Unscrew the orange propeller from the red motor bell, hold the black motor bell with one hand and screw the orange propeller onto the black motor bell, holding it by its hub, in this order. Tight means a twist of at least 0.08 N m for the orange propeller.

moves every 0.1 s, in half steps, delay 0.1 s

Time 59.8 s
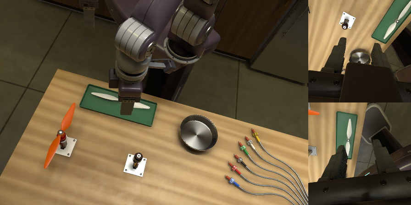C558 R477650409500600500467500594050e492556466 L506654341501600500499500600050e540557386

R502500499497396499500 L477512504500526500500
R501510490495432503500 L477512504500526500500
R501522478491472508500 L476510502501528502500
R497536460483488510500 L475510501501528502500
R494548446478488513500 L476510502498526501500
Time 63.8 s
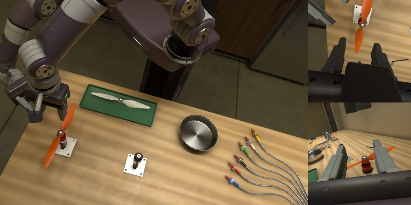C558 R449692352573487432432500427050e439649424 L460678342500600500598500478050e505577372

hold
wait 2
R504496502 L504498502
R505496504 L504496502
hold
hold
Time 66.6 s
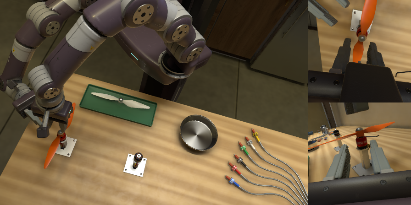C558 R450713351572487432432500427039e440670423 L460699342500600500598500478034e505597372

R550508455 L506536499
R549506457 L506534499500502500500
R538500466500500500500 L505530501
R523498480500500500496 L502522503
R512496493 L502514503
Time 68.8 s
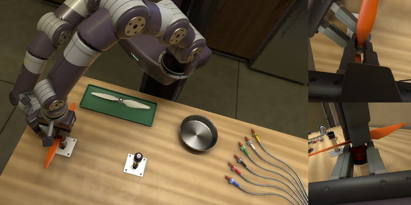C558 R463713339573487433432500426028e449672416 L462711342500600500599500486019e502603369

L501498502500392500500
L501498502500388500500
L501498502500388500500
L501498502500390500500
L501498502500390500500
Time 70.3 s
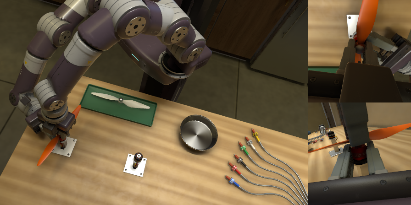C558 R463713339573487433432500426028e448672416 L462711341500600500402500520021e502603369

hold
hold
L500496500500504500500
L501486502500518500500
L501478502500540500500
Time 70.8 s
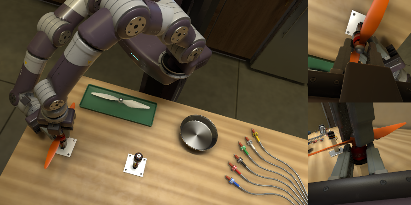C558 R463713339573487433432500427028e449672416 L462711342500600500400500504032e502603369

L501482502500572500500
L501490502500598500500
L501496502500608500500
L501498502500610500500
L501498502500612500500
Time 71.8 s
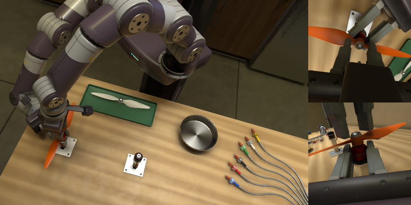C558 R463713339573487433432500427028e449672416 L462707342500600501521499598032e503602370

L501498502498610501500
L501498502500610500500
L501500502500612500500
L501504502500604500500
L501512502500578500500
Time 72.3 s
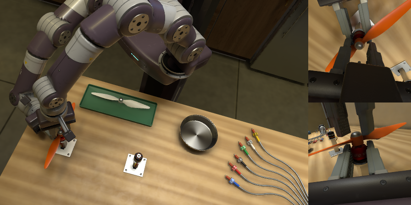C558 R463713339573487433432500427028e449672416 L462708341500600501598500521032e503602370

L501518502498548501500
L501512502498522501500
hold
L501498502500500500500
L501498502500500500468
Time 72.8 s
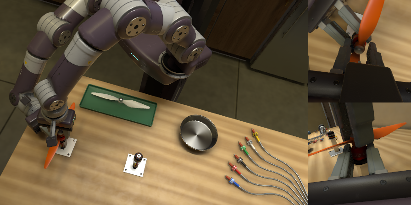C558 R463713339573487433432500427028e449672416 L462711342500600500599500489032e502604369

hold
hold
hold
L501498502500490500500
L501498502500450500500
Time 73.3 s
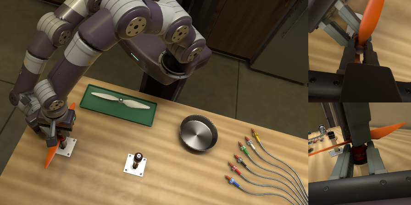C558 R463713339573487433432500427028e449672416 L462711342500600500600500492019e502604369

L501498502500410500500
L501498502500392500500
L501498502500388500500
L501498502500388500500
L501498502500390500500
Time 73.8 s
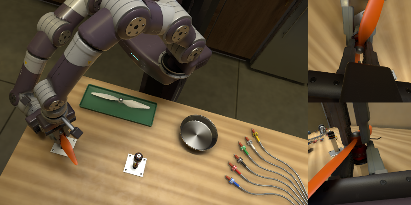C558 R463713339573487433432500427028e449672416 L462711342500600500572500570019e502604369

L501498502500390500500
L501498502500388500500
L501498502500388500500
L502498503500390500500
Re499502498 L502498503500390500500e495496496
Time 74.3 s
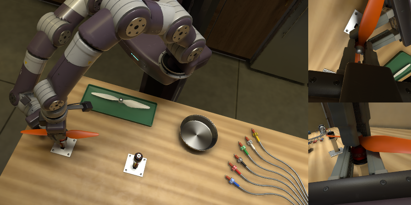C558 R463713339573487433432500427028e448672416 L462711341500600500476500597019e502604369

L502498503500390500500
L502498503500390500500
L502498503500388500500
L502498503500388500500
L502498503500400500513
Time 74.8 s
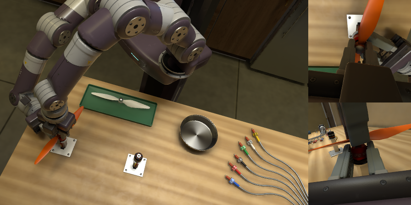C558 R463713339573487433432500427028e448672416 L462711341500600500404500528019e502603369

L502498503500442500500
L499496503500480500500
hold
L501498502
hold
hold
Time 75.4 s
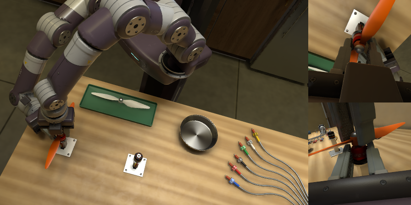C558 R463713339573487433432500427028e448672416 L462711342500600500400500491032e502603369

L501496502500504500500
L501488502500516500500
L500478500500536500500
L500482500500566500500
L501490502500592500500
L501496502500602500500
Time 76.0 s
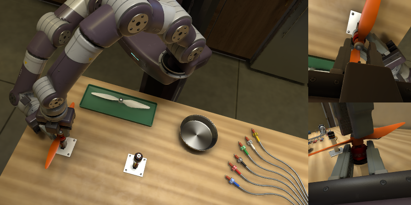C558 R463713339573487433432500427028e448672416 L462708341500600500404500528032e503601370

L501498502500604500500
L501498502500606500500
L501498502500606500500
L501498502498606501500
L501498502498606501500
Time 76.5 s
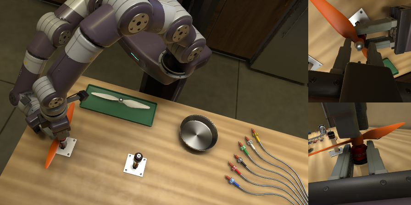C558 R463713339573487433432499427028e448672416 L461707341500600501471499596032e503601370

L503498501499604498500
L501498502499604498500
L502500503500606500500
L501498502500606500500
L501498502500604500500
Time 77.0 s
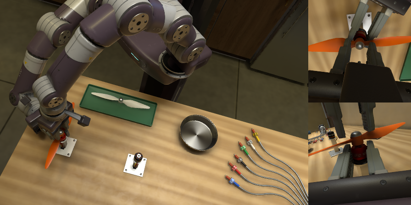C558 R463713339573487433432499427028e448672416 L462707341500600500564500577032e503602370

L501498502500604500500
L501500502500606500500
L501504502498602501500
L501512502498578501500
L501518502500550500500
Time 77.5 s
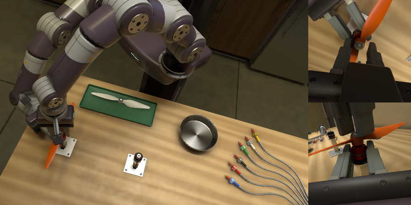C558 R463713339573487433432499427028e448672416 L462708341500600500600500492032e503602370

L501512502500524500500
hold
L501498502
L501498502500500500468
hold
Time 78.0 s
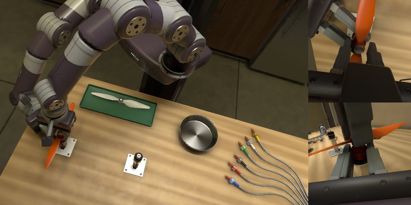C558 R463713339573487433432499427028e448672416 L462711341500600500597500476032e502603369

hold
hold
L501498502500492500500
L501498502500454500500
L501498502500412500500
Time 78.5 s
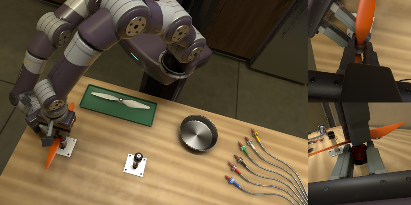C558 R463713339573487433432499427028e448672416 L462711341500600500598500483019e502603369

L501498502500392500500
L501498502500390500500
L501498502500390500500
L501498502500388500500
L501498502500388500500
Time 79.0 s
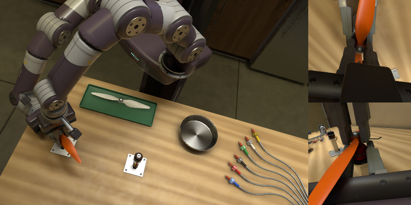C558 R463713339573487433432499427028e448672416 L462711341500600500568500574019e502603369

L501498502500390500500
L501498502500390500500
L501498502500388500500
L501498502500388500500
L501498502498390501500
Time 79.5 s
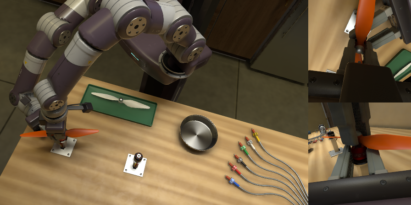C558 R463713339573487433432499427028e448672416 L462710341500600500470500595019e502604369

L501498502500390500500
L501498502500390500500
L501498502500390500500
L501498502500396500513
L501498502500434500500
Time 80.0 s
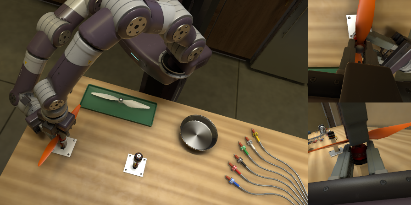C558 R463713339573487433432499427028e448672416 L462710341500600500403500524020e502604369

hold
hold
L501496502498504501500
L501486502500516500500
L501478502500536500500
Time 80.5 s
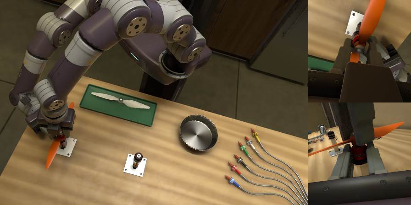C558 R463713339573487433432499427028e448672416 L462710342500600500400500507032e503603370

L501482502500568500500
L501490502500596500500
L501496502500608500500
L501498502500612500500
L501498502500612500500
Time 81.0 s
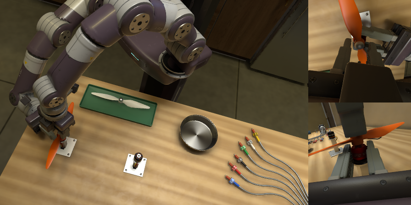C558 R463713339573487433432499427028e448672416 L462707341500600500433500574032e504602370

Re499502498 L501498502499610498500e494496497
L501498502499610498500
L501500502500612500500
L501498502500612500500
L501498502500610500500
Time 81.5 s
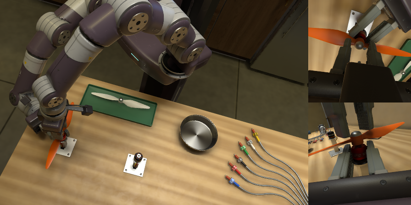C558 R463713339573487433432499427028e448671416 L462707341500600500521500598032e503601370

L501498502500610500500
L501498502500612500500
L501500502498612501500
L501504502500606500500
L501512502500580500500
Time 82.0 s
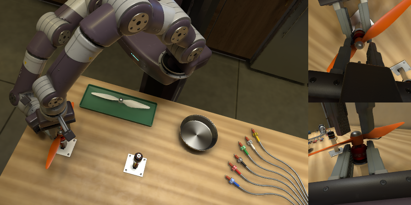C558 R463713339573487433432499427028e448671416 L462707341500600500598500521032e503601370

L501518502500552500500
L501512502500526500500
hold
L501500502
L501498502498498501468
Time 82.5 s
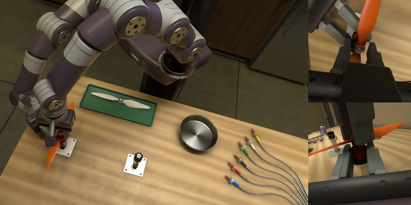C558 R463713339573487433432499427028e448671416 L462710341500600500599500487032e502603369

L501498502
L501498502500500500500
hold
L501498502500492500500
L501498502500454500500
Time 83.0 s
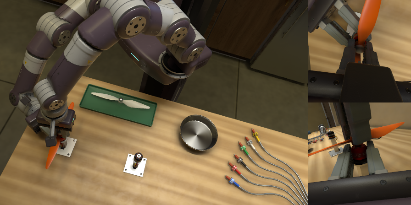C558 R463713339573487433432499427028e448671416 L462710341500600500599500488019e502603369

L501498502500412500500
L501498502500392500500
L501498502500390500500
L501498502500390500500
L501498502500390500500
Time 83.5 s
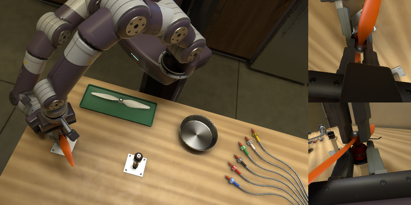C558 R463713339573487433432499427028e448671416 L462710341500600500574500567019e502603369

L501498502500388500500
L501498502500388500500
L501498502500390500500
L501498502498390501500
L500498500498388501500
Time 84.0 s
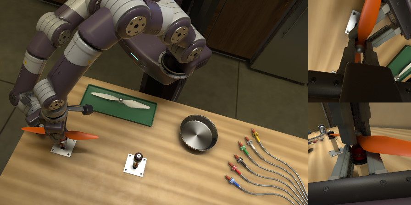C558 R463713339573487433432499427028e448671416 L462710341500600500490500599019e502603369

L500498500500388500500
L500498500500390500500
L500498500498390501500
L500498500498390501500
L500498500498398501513
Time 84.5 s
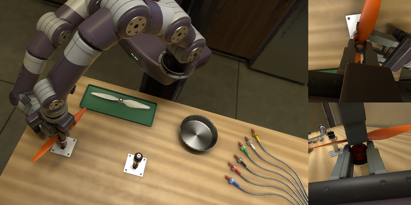C558 R463713339573487433432499427028e448672416 L462710342500600500405500531019e502603369

L500498500498436501500
L501498502500476500500
hold
hold
hold
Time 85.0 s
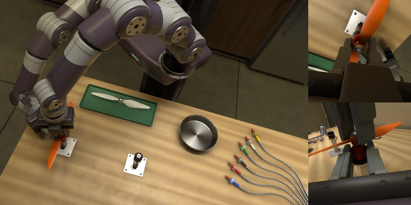C558 R463713339573487433432499427028e448671416 L462710341500600500400500492032e502603369

L503488501498518501500
L503478501498538501500
L501480502500566500500
L501490502500590500500
L501496502500600500500
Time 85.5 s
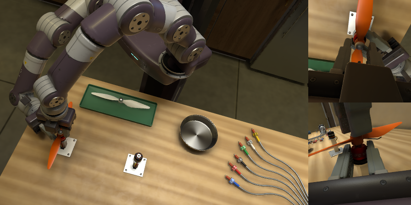C558 R463713339573487433432499427028e448671416 L462707341500600500408500538032e504601370

L501498502500602500500
L501498502500602500500
L501498502499602498500
L501498502497604499500
L501498502500604500500
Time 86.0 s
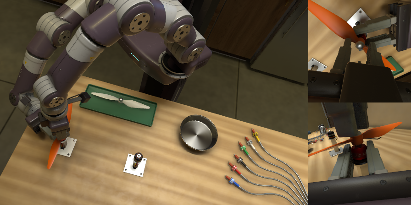C558 R463713339573487433432499427028e448671416 L462707341500600500479500598032e504601370

L501498502500602500500
L501498502499602498500
L501498502497604499500
L501500502498604501500
L501500502500602500500
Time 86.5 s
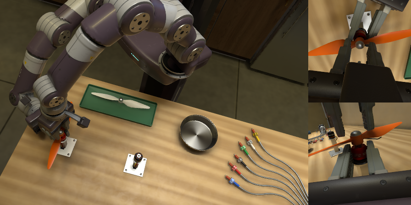C558 R463713339573487433432499427028e448671416 L462707341500600500561501579032e504601370

L501498502499602498500
L501500502499602498500
L501502502500598500500
L501512502500576500500
L501518502498550501500
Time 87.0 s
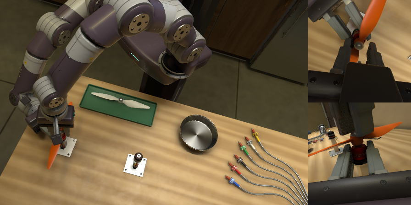C558 R463713339573487433432499427028e448671416 L462708341500600500600500498032e503602370

L499512503498524501500
hold
L501500502500500500500
L501498502500500500468
L501498502
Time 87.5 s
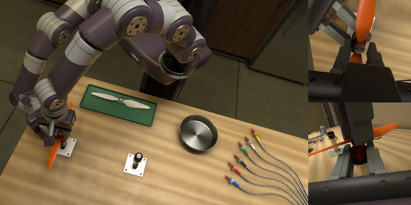C558 R463713339573487433432499427028e448671416 L462710341500600500598500482031e502603369

hold
hold
L501498502500492500500
L501498502500454500500
L501498502501412502500
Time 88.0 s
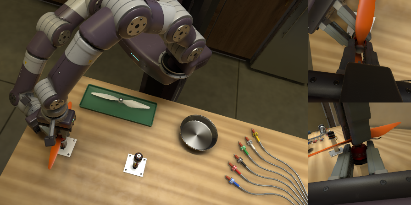C558 R463713339573487433432499427028e448671416 L462710341500600500600500497019e502603369

L501498502501392502500
L501498502500390500500
L501498502500390500500
L501498502501390502500
L501498502501388502500
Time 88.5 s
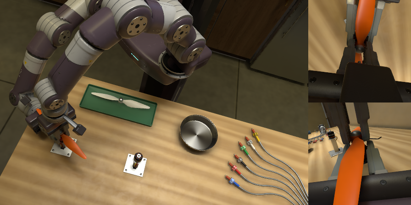C558 R463713339573487433432499427028e448671416 L462710341500600500555500584019e503603369

L501498502501388502500
L501498502500390500500
L501498502500390500500
L500498500501390502500
L500498500501388502500
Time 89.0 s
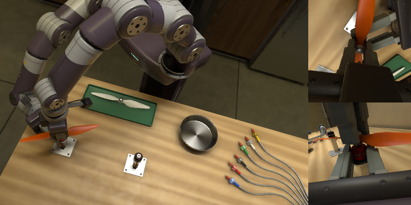C558 R463713339573487433432499427028e448671416 L462710342500600500455500590019e503603370

L500498500501388502500
L500498500501390502500
L500498500501390502500
L500498500501398502513
L500498500498436501500
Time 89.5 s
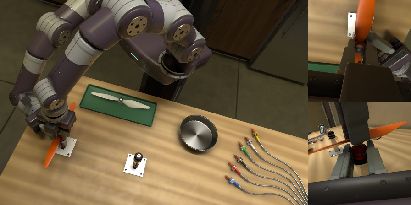C558 R463713339573487433432499427028e448671416 L462710341500600500400500509030e503604369

L503498501498476501500
hold
L501496502500504500500
L499488503500518500500
L501480502500536500500
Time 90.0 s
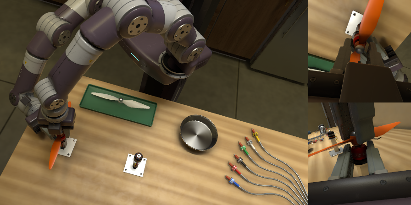C558 R463713339573487433432499427028e448671416 L462709341500600500400500504032e503603370

L501482502500568500500
L501490502500596500500
L501494502500608500500
L501498502499610498500
L501498502499612498500
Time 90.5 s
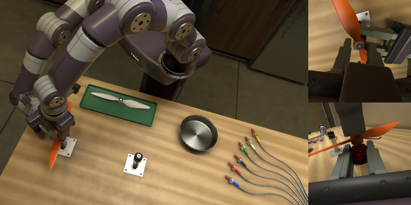C558 R463713339573487433432499427028e448671416 L462707341499600500437500577032e504602370

L501498502499612498500
L501498502500610500500
L501498502500610500500
L501498502498612501500
L501498502498612501500
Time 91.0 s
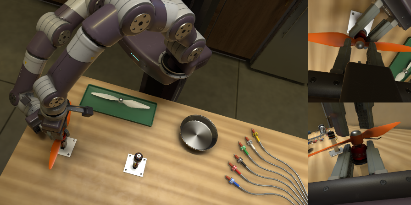C558 R463713339573487433432499427028e448671416 L462707341499600500535500594032e504602370

L501498502499610498500
L501498502499610498500
L501500502500612500500
L501504502498606501500
Re500504500 L501512502498580501500e490504494
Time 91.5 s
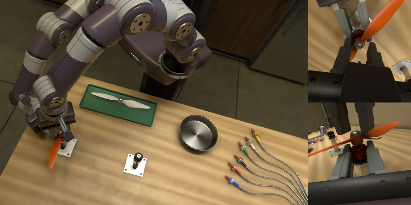C558 R463713339573487433432499427028e448671416 L462707341500600500598500518032e504602370

L501518502500552500500
L501514502500526500500
hold
hold
L502498503500498500468
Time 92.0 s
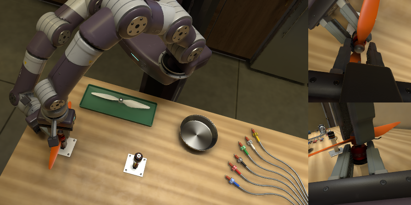C558 R463713339573487433432499427028e448671416 L462710341499600500600501493032e503603369

hold
hold
L501498502
L501498502500492500500
L501498502500454500500
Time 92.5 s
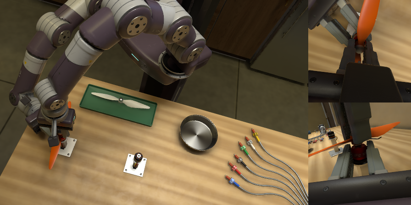C558 R463713339573487433432499427028e448671416 L462710341499600500600501496019e503603369

L501498502500412500500
L501498502500394500500
L501498502500390500500
L501498502500390500500
L501498502501390502500
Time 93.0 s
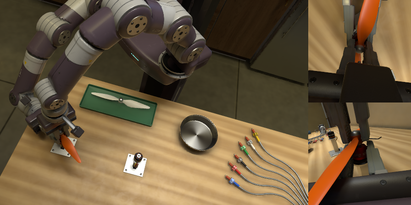C558 R463713339573487433432499427028e448671416 L462710341500600500562500578019e503603369

L501498502501390502500
L501498502501388502500
L501498502500388500500
L501498502500388500500
L500498500501390502500
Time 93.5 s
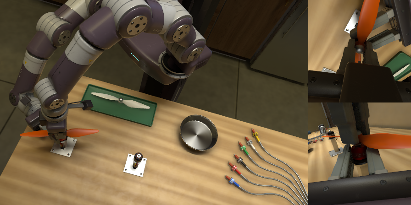C558 R463713339573487433432499427028e448671416 L462710341500600499473501596019e503603370

L500498500501390502500
L500498500501390502500
L500498500501390502500
L500498500501388502500
L500498500499396503513
